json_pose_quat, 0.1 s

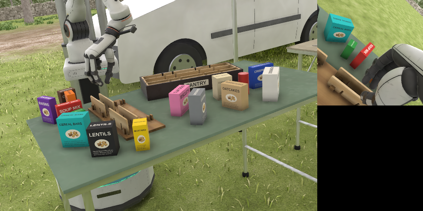R 590 79 143, 3 -5 -100, 40 -91 6, 14, tips 21 48 176, 34 84 178, 8 84 178, -14 57 94, -31 55 85. Base. Camera 1948 50 491, -92 17 -34, 23 97 -12
{"arm": {"position": [0.590, 0.079, 0.143], "rotation": [0.028, 0.978, 0.207, 0.007], "gripper": 0.014, "thumb": [0.021, 0.048, 0.176], "index": [0.034, 0.084, 0.178], "middle": [0.008, 0.084, 0.178], "ring": [-0.014, 0.057, 0.094], "little": [-0.031, 0.055, 0.085]}, "base": [0.000, 0.000, 0.000]}

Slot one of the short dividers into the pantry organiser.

{"arm": {"position": [0.603, 0.044, 0.144], "rotation": [0.037, 0.986, 0.160, 0.008], "index": [0.034, 0.085, 0.178], "little": [-0.030, 0.055, 0.085]}}
